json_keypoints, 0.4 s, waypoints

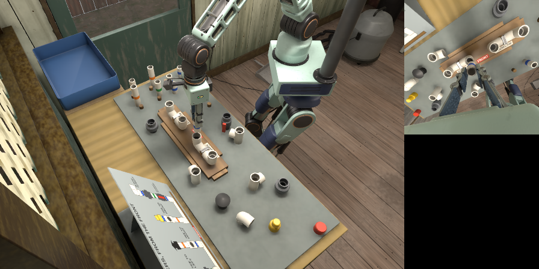R 407 354 179, 0 -1 -100, 36 -93 0, 25. Base. Camera 362 1001 926, 3 -61 -79, -100 -3 -1
{"arm": {"points": [407.8, 355.0, 298.9, 399.2, 375.5, 178.8, 415.4, 333.1, 179.0]}, "base": [0.0, 0.0, 0.000]}

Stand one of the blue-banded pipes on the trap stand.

{"arm": {"points": [409.9, 362.4, 296.3, 406.6, 371.9, 176.3, 413.7, 353.2, 176.3]}, "base": [-0.1, 0.1, 0.000]}
